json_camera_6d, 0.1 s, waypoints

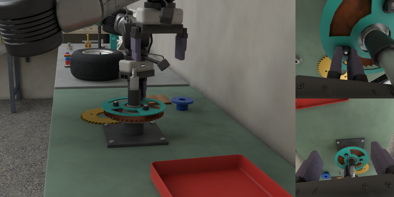R 24 -101 914, -2 96 27, -95 6 -29, 94. L -31 -14 1197, 2 98 22, -76 16 -64, 14. Base. Camera 418, 3 -96 -27
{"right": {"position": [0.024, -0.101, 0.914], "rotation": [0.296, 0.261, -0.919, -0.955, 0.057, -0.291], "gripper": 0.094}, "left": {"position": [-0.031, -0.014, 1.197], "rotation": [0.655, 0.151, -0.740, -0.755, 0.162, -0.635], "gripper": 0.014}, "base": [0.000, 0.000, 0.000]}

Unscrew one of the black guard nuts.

{"right": {"position": [0.025, -0.101, 0.913], "rotation": [0.296, 0.261, -0.919, -0.955, 0.057, -0.291], "gripper": 0.094}, "left": {"position": [-0.031, -0.014, 1.197], "rotation": [0.651, 0.151, -0.744, -0.759, 0.161, -0.631], "gripper": 0.023}, "base": [0.000, 0.000, 0.000]}
